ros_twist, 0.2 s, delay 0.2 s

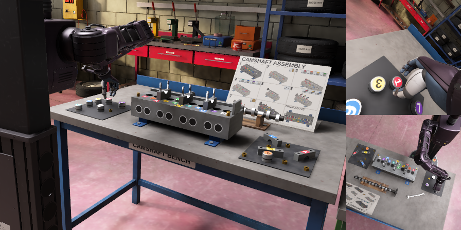R 518 57 45, 0 0 -100, 100 -4 0, 43, tips 13 11 105, 20 67 106, 5 67 105, -8 34 55, -18 33 50. Base. Camera -766 -761 445, 89 34 -31, 37 -93 5

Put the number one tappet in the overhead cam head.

twist: {linear: {x: -0.001, y: -0.001, z: -0.019}, angular: {x: 0.00, y: 0.00, z: 0.00}}
gripper: {position: 0.031}
thumb: {thumb_x: 0.000, thumb_y: 0.006, thumb_z: 0.000}
index: {index_x: 0.000, index_y: -0.010, index_z: 0.000}
middle: {middle_x: 0.000, middle_y: -0.012, middle_z: 0.000}
ring: {ring_x: 0.000, ring_y: 0.000, ring_z: 0.000}
little: {little_x: 0.000, little_y: 0.000, little_z: 0.000}
cmd_vel: {linear: {x: 0.000, y: 0.000}, angular: {z: 0.00}}
